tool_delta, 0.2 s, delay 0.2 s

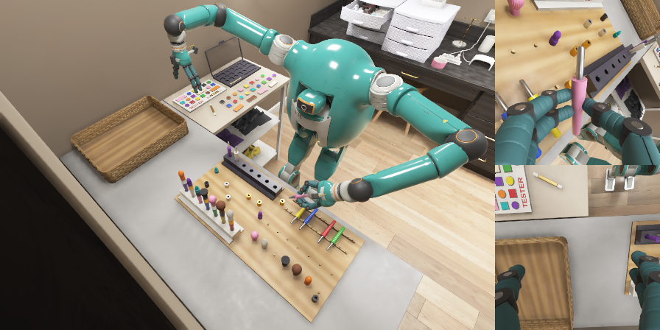R -277 642 1014, 0 100 0, 74 0 -67, 126, tips 0 -75 146, 12 74 147, -12 74 147. L 183 844 554, -63 69 36, -9 -53 84, 9, tips 0 14 144, 12 -14 147, -12 -12 146. Base. Camera 955, -2 76 64, 100 2 0

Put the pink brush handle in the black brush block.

R500500500i500500500m500500500 L527562558490525522491t500481491i500518493m500514493 B500500500
